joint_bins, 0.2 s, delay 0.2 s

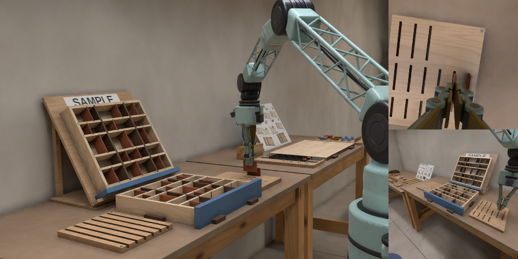R joints 41 57 67 0 56 -42, 776 -646 94, 0 -1 -100, 3 -100 1, 3. Torso joints 149. Camera -177 1108 477, 58 -81 -12, -82 -58 -2

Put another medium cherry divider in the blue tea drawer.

125 120 143 128 121 131 0 128
